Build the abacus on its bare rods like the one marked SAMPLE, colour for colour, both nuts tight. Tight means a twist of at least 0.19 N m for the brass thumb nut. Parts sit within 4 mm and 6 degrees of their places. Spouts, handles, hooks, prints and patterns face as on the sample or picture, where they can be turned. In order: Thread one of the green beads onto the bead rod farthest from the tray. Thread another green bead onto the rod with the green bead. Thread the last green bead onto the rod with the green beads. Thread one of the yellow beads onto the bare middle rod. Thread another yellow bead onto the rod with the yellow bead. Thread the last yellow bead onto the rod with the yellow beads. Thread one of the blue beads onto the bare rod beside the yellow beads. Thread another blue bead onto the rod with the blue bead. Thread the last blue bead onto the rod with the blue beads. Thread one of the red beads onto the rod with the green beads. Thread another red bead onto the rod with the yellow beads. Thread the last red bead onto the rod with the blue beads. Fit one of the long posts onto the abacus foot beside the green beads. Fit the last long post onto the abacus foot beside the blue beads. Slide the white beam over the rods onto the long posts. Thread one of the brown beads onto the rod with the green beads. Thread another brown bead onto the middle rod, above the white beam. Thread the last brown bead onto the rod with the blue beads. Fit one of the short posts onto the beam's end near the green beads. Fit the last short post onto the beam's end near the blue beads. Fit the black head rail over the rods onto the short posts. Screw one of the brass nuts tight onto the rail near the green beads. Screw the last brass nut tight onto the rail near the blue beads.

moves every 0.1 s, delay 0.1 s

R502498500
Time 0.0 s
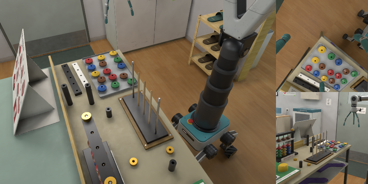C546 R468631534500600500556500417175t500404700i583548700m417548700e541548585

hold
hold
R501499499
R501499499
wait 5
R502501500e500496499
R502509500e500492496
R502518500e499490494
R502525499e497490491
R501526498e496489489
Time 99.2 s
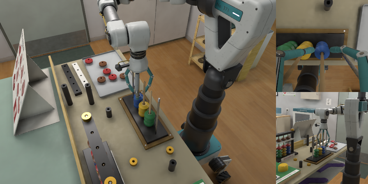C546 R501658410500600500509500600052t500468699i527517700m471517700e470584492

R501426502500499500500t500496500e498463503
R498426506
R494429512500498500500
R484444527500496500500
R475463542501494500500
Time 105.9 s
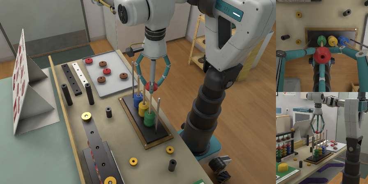C546 R513629385500600500508500600040t500475699i523514699m477514699e465567457

hold
hold
R502499500
Rt500512497i482490494m518491494
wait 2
R501505498
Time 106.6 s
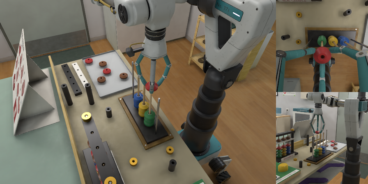C546 R513629385500600500508500600040t500475699i523514699m478514699e465567457

R501511498501501500500
R501515498
R501517498
R501524499500500500500
R502534499
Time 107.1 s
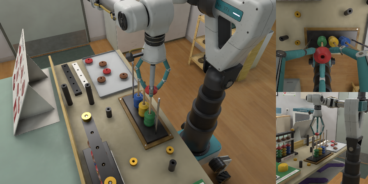C546 R513634384500600501509499600040t500475699i523514699m478514699e465570457

R502547500
R502556500
R502559500
R501555500
R501544499
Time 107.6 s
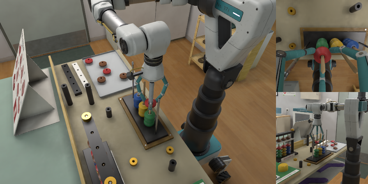C546 R513655384501600501509499600040t500475699i523514699m478514699e465582458

R501532500
R502518500
hold
Rm517489494
hold
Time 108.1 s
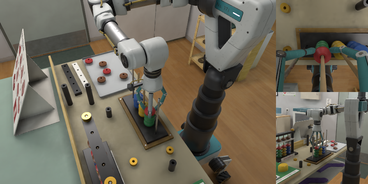C546 R513664384500600501508499600040t500475699i523514699m477514699e466587458

hold
R501498499t500506499i491495498m509495498
R501496499t500501500i500500501m500501500
R501495499t500499500i501500500m499501500
R501493499t500498500i501501500m499501500
R502483500t500498500i501501499m499500500
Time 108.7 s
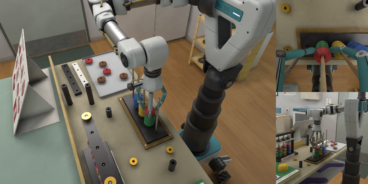C546 R513663384500600501509499600044t500473699i525515700m476515699e466587458

R501470500t500498500i502501500m498501500
R501453499t500491500i507504500m493504500
R501441500t500491500m493503500e496467502
R499433503m495502500e497461504
R496432509
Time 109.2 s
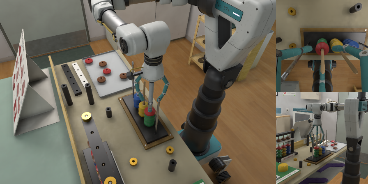C546 R513645384500600500509500600061t500463699i532519699m469518699e465577458

R489437521i501500500
R482446533500499500500m499500500
R474460545
R469474554
R466485558501499500500
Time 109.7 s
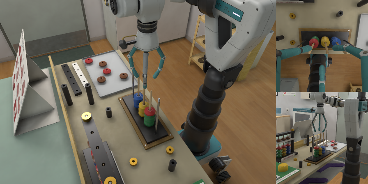C546 R505625397500600500508500600062t500463699i532519699m468519699e465567475

R465491560501499500500
R465495560
R466499560501499500500e532502581
R467509558e536505577
R468519556501499501500e539509570
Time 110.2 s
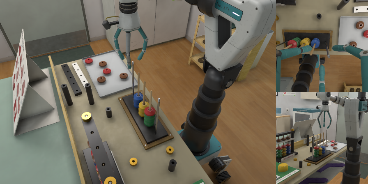C546 R490624421501600500507500600062t500463699i532519699m468519699e475568506

R470530553500499501500e542514565
R471536551e544513560
R471539549500499501500
R472541548
R472542548501498500500
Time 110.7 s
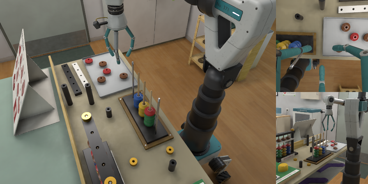C546 R478638442500600500505500600062t500463699i532519699m468519699e491573529

R472543548
R472542548
R472542548500499501500
R473543548
R474544546
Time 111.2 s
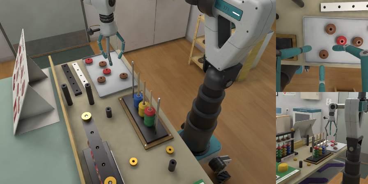C546 R466656461501600500503500600062t500463699i532519699m468519699e504574540

R476545543500499501500
R479546538
R484542528
R490536518
R496523509
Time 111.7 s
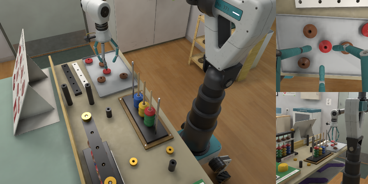C546 R458673475501600500502500600062t500463699i532519699m468519699e508575543

R499511503
hold
hold
R501499499
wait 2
R500511499t500502500i498499500m502499500
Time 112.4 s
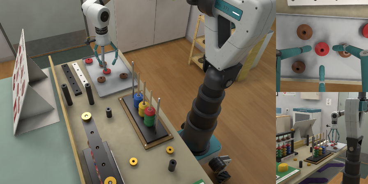C546 R457676476500600500502500600062t500463699i532519699m468519699e508576543

R500522498t500504500i496498500m504498500
R500528498t500504500i496498500
R500525499500500501500t500504500i496497500m504498500
R500516499t500504500i496497500m504498500
Rt500504500i496497500m504498500
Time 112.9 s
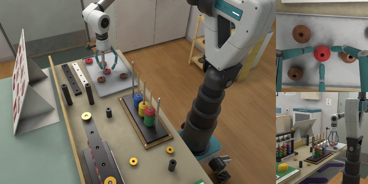C546 R457685476500600500502500600050t500469699i527515699m473516699e506578541

Rt500504500i496498500m504498500
Rt500504500i496498500m504498500
Rt500499500i496498500m499500500
Rt500504499i494497498m506497498
Rt500509497i488493496m513493496
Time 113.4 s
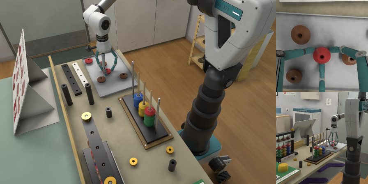C546 R457686476500600500502500600043t500471699i523513700m475514699e506578541

Rt500514496i484490494m518490494
Rt500513497m517490495
R502498500i484490495
hold
hold
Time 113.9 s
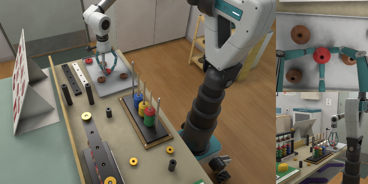C546 R457686476500600500502500600040t500473698i522513699m477513699e506578541

hold
R503486497500500499500
R505472493
R510456485500501500500
R516447476500501500500
R521443469500502500500
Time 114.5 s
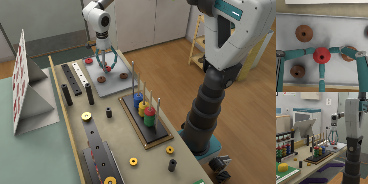C546 R458678473500600500503500600040t500473698i522513699m477513699e507576542

R524443464500502500500
R526445460500503500500
R528447458500503499500e483494489
R529448457500503499500e479494484
R528448457501503499500
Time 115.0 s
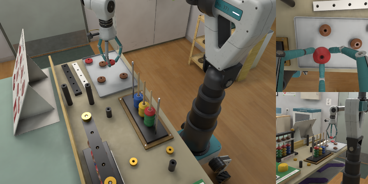C546 R468656459500600499506501600040t500473698i522513699m477513699e502574539

R529449457501503500500
R529449457
R529449456500503500500
R529450456
R530452454500503499500
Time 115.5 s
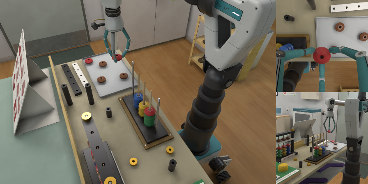C546 R479636442500600500510500599040t500473698i522513699m477513699e489572527

R532456452500503499500
R535465449500503499500
R537475445500503500500e465486441
R539488443500503500500
R539498441500503500500
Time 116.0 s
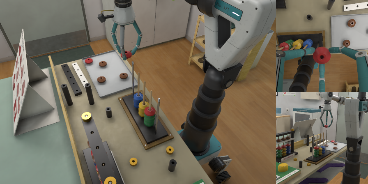C546 R491622422500600500514500599040t500473698i522513699m477513699e473567503

R539507441500503500500i485489495m517491495
R537513444500503500500
R531517454
R524518467
R514513481499501500500
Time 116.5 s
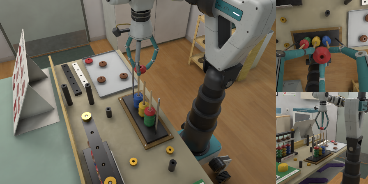C546 R505625400500600501518499598040t500473698i523512699m477514699e465567476

R508507492
hold
R502500499
hold
hold
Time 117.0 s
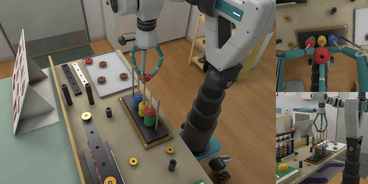C546 R507628397500600500519500598040t500473698i523512699m477514699e465568473

R501505499i484490495m516490496
R501511499
R501515499
R501517500
R501523500500500501500e501510505
R501533499e501515505
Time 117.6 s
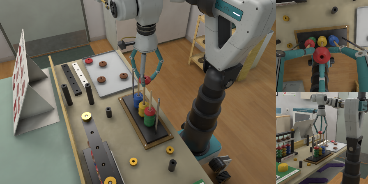C546 R507633397500600500519500598040t500473698i523512699m477514699e465572474

R502546499e501522507
R502556499
R502559499
R502556499
R502545499
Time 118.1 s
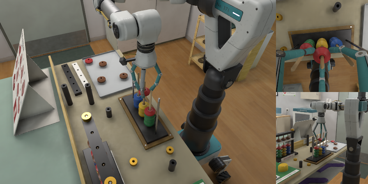C546 R507653397500600500519500598040t500474698i523513699m477514699e466582474

R502533499m516489495
R502519499
hold
hold
hold
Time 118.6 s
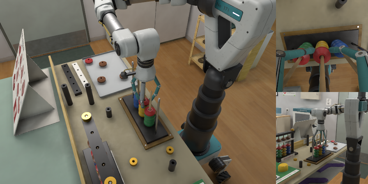C546 R507664397500600500519500598040t500474698i523513699m477514699e467587475

hold
R501497499t500509498i487493496m512491496
R501496499t500503499i496498499m504497499
R501495499t500499500i501500500m499500500
R502493499t500499500i501500500m499501500
R501482500t500498500i501500500m499501500
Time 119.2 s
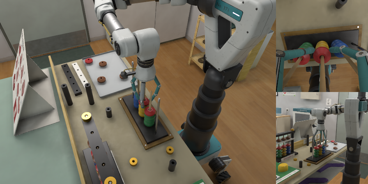C546 R507663397500600500519500598044t500472699i524514699m475515699e466586475

R501468500t500498500i502501500m498501500
R501451500t500494500i506503500m495502500
R501438500t500493501i508504500m493503500e497466501
R499430503t500494501e498461505
R495428508
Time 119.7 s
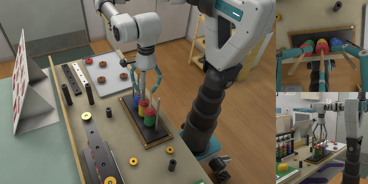C546 R507645397499600500519500598060t500464699i532518699m469518699e465576475

R486435520t500498500
R477445531501499500500i500501500
R468462543
R462477551501498500500
R458489556
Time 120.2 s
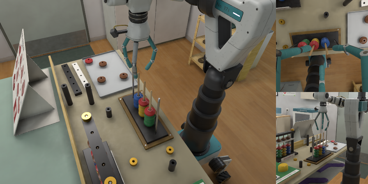C546 R497625409499600500518500598062t500462699i533519699m468518699e469567491

R457497558500498500500
R457507557
R458516556500498500500e541508568
R459524554e541509559
R460528553e541507552
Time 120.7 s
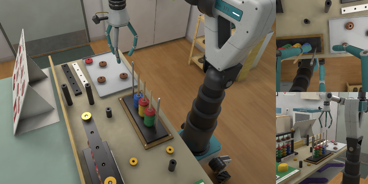C546 R480628432500600499515501599062t500462699i533519699m468518699e483570519

R461530552501499500500e540507548
R461531552501498501500
R461531552
R460532553500498501500
R461532553
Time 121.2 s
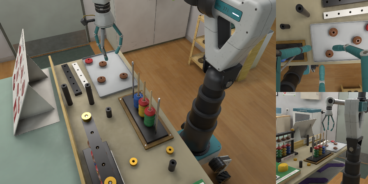C546 R463640453500600500513500599062t500462699i533519699m468518699e497573535

R461532553
R461531552500498501500
R460531552
R460531552
R460531552500499501500
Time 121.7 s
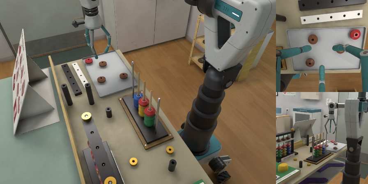C546 R447653474501600499511501599062t500462699i533519699m468518699e505574541

R461532552500498500500
R462533551
R464536548
R468538543501499501500
R476537533
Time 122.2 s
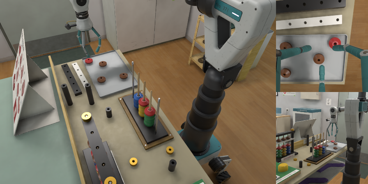C546 R432668493502600499509501600062t500462699i533519699m468518699e505576541

R484533522e493506494
R493522511e494504495
R498511504e496500497
R500503501
hold
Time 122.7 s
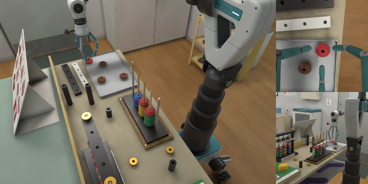C546 R427677499501600500509500600062t500462699i533519699m468518699e503577539

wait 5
R501498499
hold
hold
R502509499t500505500i496498500m504498500
R503520500
R503526500t500505500i496498500m504498500
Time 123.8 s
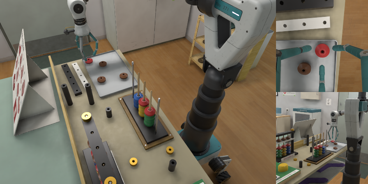C546 R427678499500600500509500600057t500465699i531518699m470517699e502578539

R502524500500500501500t500505500i496498500m504497500
R501515499t500505500i496497500m504497500
Rt500505500i496497500m504498500
Rt500505500i496498500m504498500
Rt500501500i500500501m504498500
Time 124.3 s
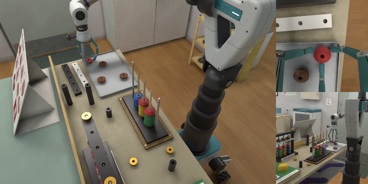C546 R427686499500600500509500600044t500473700i525514699m475514700e501579538

R502499500t500504499i494496499m506496499
Rt500509497i487492496m512493496
Rt500514496i481489494m517490494
Ri482490494
hold
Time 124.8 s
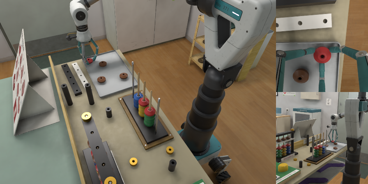C546 R427686500500600500509500600040t500474699i524514699m477513699e501579538

R502496499
R504486497
R507473492
R515459482
R524451472
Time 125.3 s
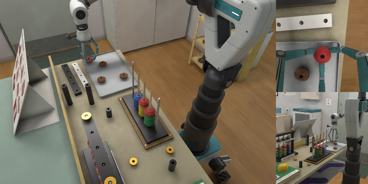C546 R428682498500600500509500600040t500474699i523514699m477513699e503578540

R532450463
R537453457
R540457453
R541459451
R542460451
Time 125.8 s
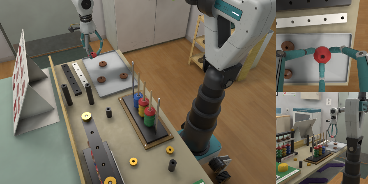C546 R441664483499600500509500600040t500474699i523514699m477513699e506574542

R542461450
R542461450
R542461450
R542461450500499499500
R542461451e479495484
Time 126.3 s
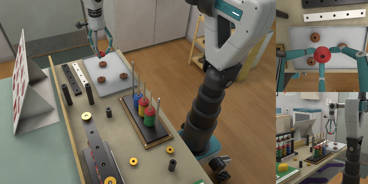C546 R457648464499600500509500600040t500474699i523514699m477513699e502573539

R542461451
R542461451
R543461451i483489495m517492495
R543462451
R543463450
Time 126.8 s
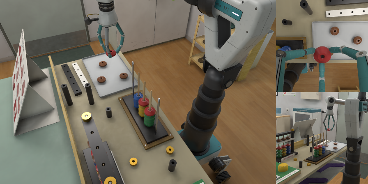C546 R473633444499600500508500600040t500474699i524513699m477513699e490571528

R543465449
R544471448e464488450
R546479446
R547493446
R545506448
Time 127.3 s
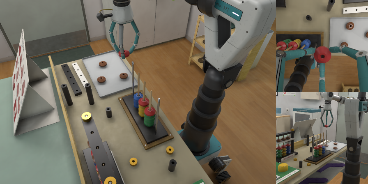C546 R490622424499600500508500600040t500475699i524513699m478513699e475567506

R536517458
R526521471
R515517484
hold
hold
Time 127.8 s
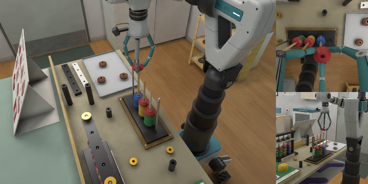C546 R502628410500600500508500600040t500475699i524513699m478513699e469569490

hold
Rt500512497i482490494m516490494
hold
hold
R502505499501500500500
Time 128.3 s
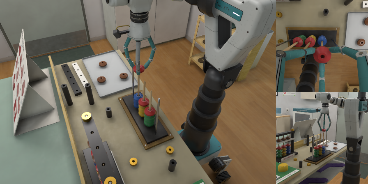C546 R502628410500600500508500600040t500474699i523514699m477513699e469569491

R501510498
R501515498
R501516498501500500500
R502523499e501509505
R502533499
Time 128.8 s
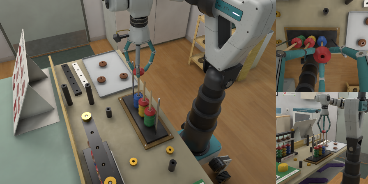C546 R502633410500600501508499600040t500474699i523514699m477513699e468572490

R502546499m517492495
R501555500
R502558500
R502554500
R502543500
